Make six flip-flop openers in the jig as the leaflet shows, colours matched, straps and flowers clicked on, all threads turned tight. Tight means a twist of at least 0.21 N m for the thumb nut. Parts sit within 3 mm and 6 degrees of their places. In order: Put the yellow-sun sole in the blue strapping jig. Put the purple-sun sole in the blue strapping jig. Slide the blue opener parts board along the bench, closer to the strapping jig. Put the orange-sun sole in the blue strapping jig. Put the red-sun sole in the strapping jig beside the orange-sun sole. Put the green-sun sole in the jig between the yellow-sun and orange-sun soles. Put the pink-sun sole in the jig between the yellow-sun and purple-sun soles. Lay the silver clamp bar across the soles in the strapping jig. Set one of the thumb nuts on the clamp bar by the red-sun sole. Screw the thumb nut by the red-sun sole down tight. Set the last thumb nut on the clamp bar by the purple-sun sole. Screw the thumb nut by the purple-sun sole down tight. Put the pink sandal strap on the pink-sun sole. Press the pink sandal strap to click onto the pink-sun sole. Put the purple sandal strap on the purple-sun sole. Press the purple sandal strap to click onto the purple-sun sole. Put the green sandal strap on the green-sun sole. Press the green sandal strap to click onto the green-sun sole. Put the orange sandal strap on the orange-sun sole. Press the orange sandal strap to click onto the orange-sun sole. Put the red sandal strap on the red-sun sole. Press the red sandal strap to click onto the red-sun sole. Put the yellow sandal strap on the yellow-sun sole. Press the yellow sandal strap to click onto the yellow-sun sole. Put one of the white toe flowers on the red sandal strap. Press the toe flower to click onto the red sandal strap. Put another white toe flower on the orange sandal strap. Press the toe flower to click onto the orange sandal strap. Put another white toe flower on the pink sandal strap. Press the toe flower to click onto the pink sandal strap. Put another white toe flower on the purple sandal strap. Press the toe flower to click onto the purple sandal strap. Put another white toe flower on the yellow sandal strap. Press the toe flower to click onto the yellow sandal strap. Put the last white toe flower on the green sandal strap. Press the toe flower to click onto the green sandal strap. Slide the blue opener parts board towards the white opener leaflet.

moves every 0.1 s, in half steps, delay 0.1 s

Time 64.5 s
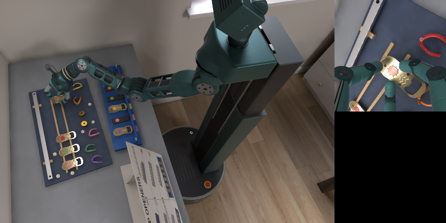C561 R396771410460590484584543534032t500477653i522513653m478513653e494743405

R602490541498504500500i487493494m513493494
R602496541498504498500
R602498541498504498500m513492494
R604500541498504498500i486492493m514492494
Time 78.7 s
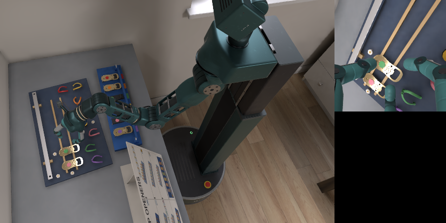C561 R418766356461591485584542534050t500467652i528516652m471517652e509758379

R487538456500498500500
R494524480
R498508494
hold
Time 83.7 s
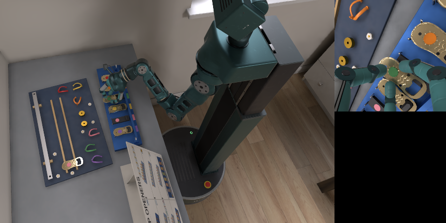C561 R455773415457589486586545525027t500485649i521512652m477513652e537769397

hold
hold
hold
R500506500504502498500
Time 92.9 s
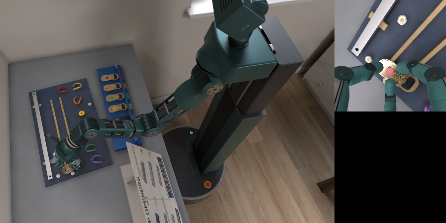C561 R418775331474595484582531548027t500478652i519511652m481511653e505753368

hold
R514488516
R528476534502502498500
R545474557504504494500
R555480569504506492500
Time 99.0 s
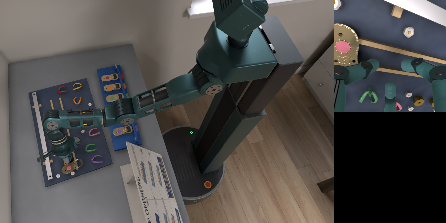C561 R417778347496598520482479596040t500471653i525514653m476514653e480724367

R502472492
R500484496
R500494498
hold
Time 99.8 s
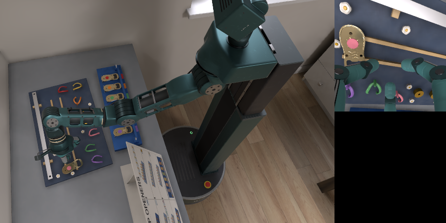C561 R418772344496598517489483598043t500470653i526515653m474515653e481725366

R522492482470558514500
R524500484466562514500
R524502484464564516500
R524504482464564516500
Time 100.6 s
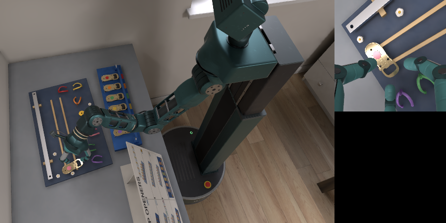C561 R427771336473595482567531567050t500467653i529517653m471517653e506755372

R514520488482534508500
R506514494490520506500
R502508498
R500502500
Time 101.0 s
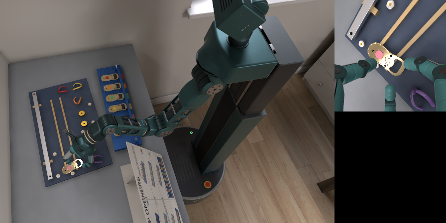C561 R429774334463590478578543546050t500467653i529517653m471517653e518762372

hold
R498502500
R494512498500498498500
R492524496
R492528496502498500500
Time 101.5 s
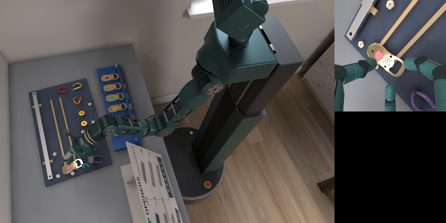C561 R429775334464591478578542547050t500467653i529517653m471517653e518762372

R494526496
hold
hold
R500500500
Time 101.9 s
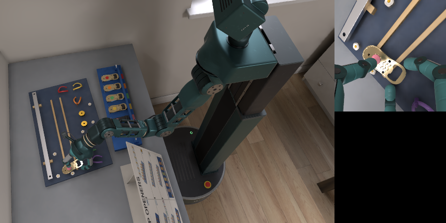C561 R427780333464591478577542548050t500467653i529517653m471517653e519763372

Rt500506500i495497500m505497500
hold
Rt500507500i495497500m505497500
Rt500502499
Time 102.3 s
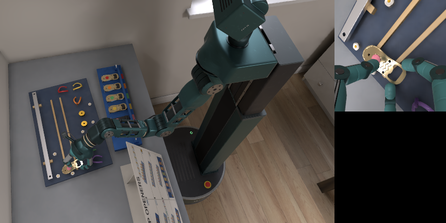C561 R427780333464591478577542548041t500472653i525515653m474515653e519763372

Rt500504498i495497498m505497498
Rt500505498i493496497m507496497
Rm507496497
Rt500504499i494497498m507496498
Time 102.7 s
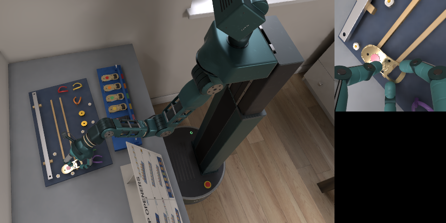C561 R427780333464591478577542548032t500478651i522513652m478513652e519763372

Rt500503499i493496497m507496497
hold
hold
R496502510500502500500
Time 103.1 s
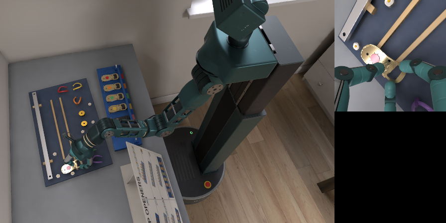C561 R427780333464591478577542548030t500481650i522513652m478513652e519763372

R492500520500504500500
R492500526500506500500
R492500526500506500500
R492502528500506500500
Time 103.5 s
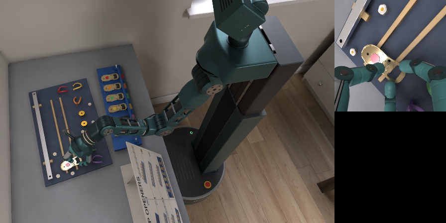C561 R426780337464591479579542545030t500481650i522513652m478513652e519763373

R490502526500506500500
R492500526500506500500
R492500526500506500500
R492500526500506500500
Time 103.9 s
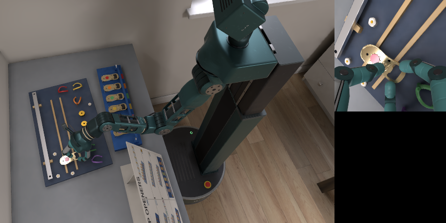C561 R424780343463591481581542542030t500481650i522513652m478513652e518763375

R492500524
R494500516t500497501i496498499m504498499
R496500506502502500500t500490502i502501500m498501500
Rt500487502i506504501m494503501
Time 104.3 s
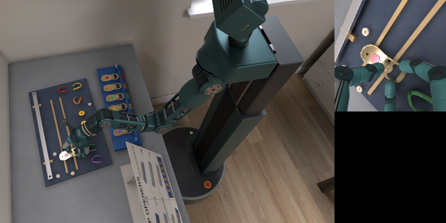C561 R423780347463591481582542540031t500479651i522513652m478513652e518763377

R500500498t500489502i507504501m493504501
Rt500494501m493504501
Rt500498500m497502500
hold
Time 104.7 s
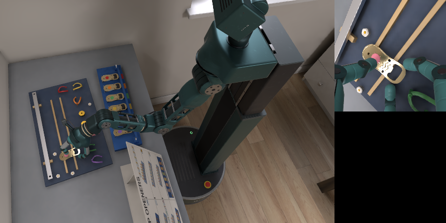C561 R423780347462591482582542540049t500467653i528516653m471517653e518762376

Rm501500500
hold
R500498500
R500488500
R496474498
R486468494498498500500
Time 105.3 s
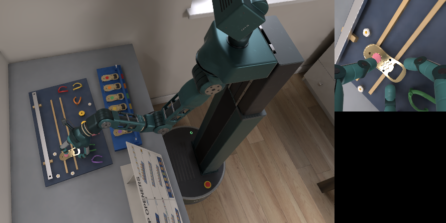C561 R423779347462591482582542540050t500467652i529517653m471517653e517762376

R476470488500496500500
R472476486500496500500
R476482486
R486490494
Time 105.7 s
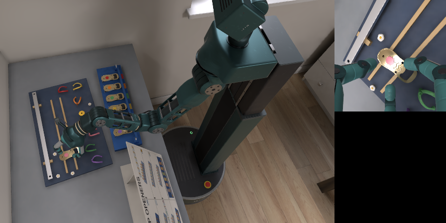C561 R418773344463591481581542541050t500467652i529517653m471517653e512759375

hold
hold
R500500500
R498504498
R492520496
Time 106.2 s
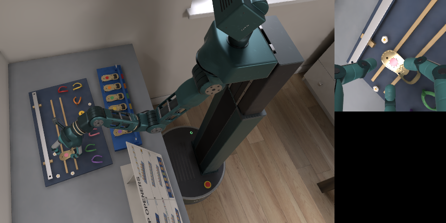C561 R417772344463591481581542541050t500467652i529517653m471517653e510758374

R486536494
R486540494
R488534496
R494520498
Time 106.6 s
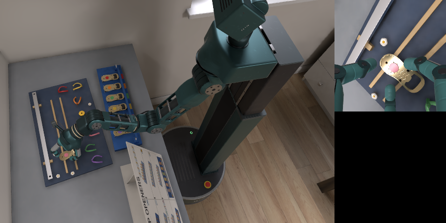C561 R414778342463591481581542541050t500467652i529517653m471517653e510758374

hold
hold
Rt500503500i497498500m503498500
Rt500508500i495497500m508496500
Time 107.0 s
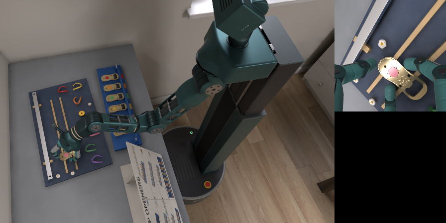C561 R414780342463591481581542541049t500467652i529517653m471517653e510758374

Rt500507500m505497500
Rt500505500i495497500m505497500
Rt500501500i498499499m502499499
Rt500504498i492495497m508495497
Rt500504498
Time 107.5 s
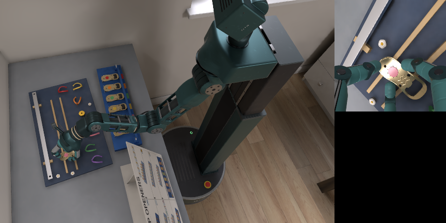C561 R414780342463591481581542541038t500475652i525514653m476514653e510758374

Rt500505498i492495497m508495497
Rm507496497
Rt500503499i492495497m508495497
Rt500503499i491495496m509495496
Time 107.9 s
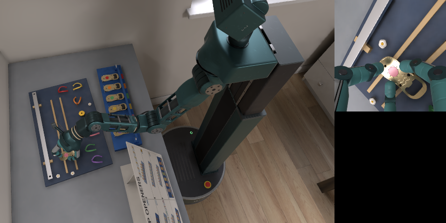C561 R414780342463591481581542541029t500481650i522513652m479512652e510758374

Rt500503499i490494496m511494496
Rt500503499i489493495m512493495
Ri488493494m513493494
Rt500503499i486492494m514492494
Rm515491493
Rt500503499i484491493m516491493
Rt500503499i483490492m517490492
R500502500t500503498i482490491m518490491
R500500500t500500499i484491492m516491492
R500498500t500498501i486492494m515492493
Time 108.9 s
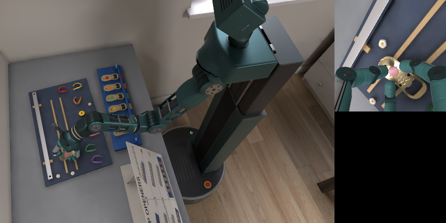C561 R414780342463591481581542541024t500488647i522513652m479512652e510758374

R500496500t500497502m514492494
R500494500t500498501m514492493
R500494500
Rt500499500i487493494m513493494
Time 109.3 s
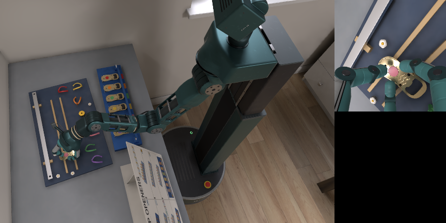C561 R414779342463591481581542541026t500486648i522513652m479512652e510758374

hold
Ri486492494m513492494
R502496502t500501500i485492493m514492493
R510480508m515491493
R522462518500502500500
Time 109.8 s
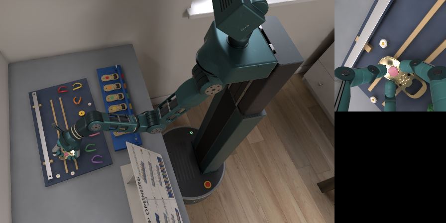C561 R414779342463591481581542541026t500485648i522513652m479512652e510758374

R540456536500504500500m514492493
R557460551500504500500i486492494
R569470559500506498500t500499500i487493494m513493494
R573478563500506498500t500498501i488493495m512493495
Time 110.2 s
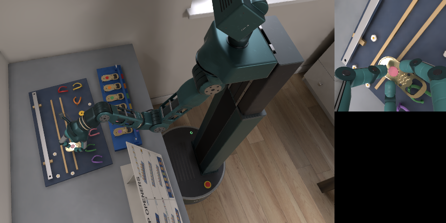C561 R423770351462591482582542539026t500486648i522513652m479512652e514760377

R575486565500506498500m511493495
R575490565500506498500
R575496565500508498500
R577500565500508498500
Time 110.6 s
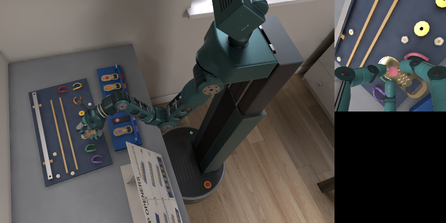C561 R439767364461591483584542535027t500484649i522513652m479512652e524766382

R577504565500506496500i489493495
R575506565500506496500
R573512563500506498500t500499500m511494495
R569518559500506498500i489494495
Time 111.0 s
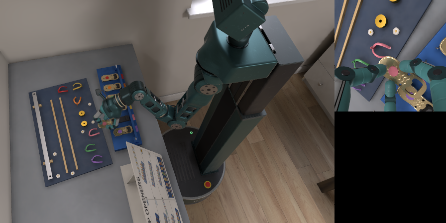C561 R455768378461591485586541530027t500484649i522513652m479512652e537769386

R555526547500506498500
R538528532t500501499i488493494m512493494
R518520516t500502499i486492493m513492493
R506508506t500503499i485492493m514492493
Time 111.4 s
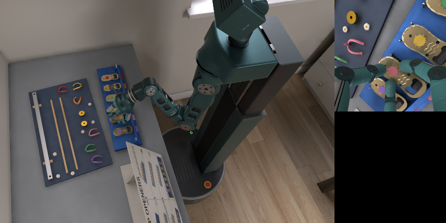C561 R466773387461591486587541527027t500484649i522513652m479512652e550771386

Rt500503499i484491492m516491492
hold
R500500498t500499500i485492493m514492493
R498508498502500496500i486492494m513492494
R498514498504500494500t500498501i487493494m512493494
